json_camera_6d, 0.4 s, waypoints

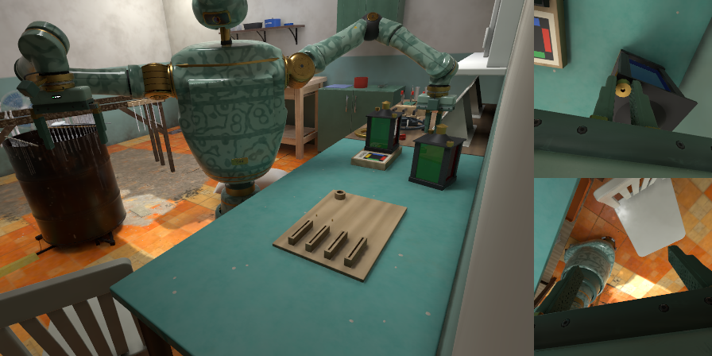R -453 -88 713, 6 91 41, -98 12 -14, 110. L 584 -171 1062, 6 91 41, 76 22 -61, 19. Base. Camera 477, -6 -91 -41
{"right": {"position": [-0.453, -0.088, 0.713], "rotation": [0.174, 0.394, -0.902, -0.983, 0.123, -0.136], "gripper": 0.110}, "left": {"position": [0.584, -0.171, 1.062], "rotation": [0.645, -0.347, 0.681, 0.762, 0.222, -0.608], "gripper": 0.019}, "base": [0.000, 0.000, 0.000]}

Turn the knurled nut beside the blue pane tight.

{"right": {"position": [-0.454, -0.088, 0.713], "rotation": [0.174, 0.394, -0.902, -0.983, 0.124, -0.136], "gripper": 0.110}, "left": {"position": [0.583, -0.172, 1.061], "rotation": [0.998, -0.052, -0.032, -0.008, 0.407, -0.913], "gripper": 0.000}, "base": [0.000, 0.000, 0.000]}
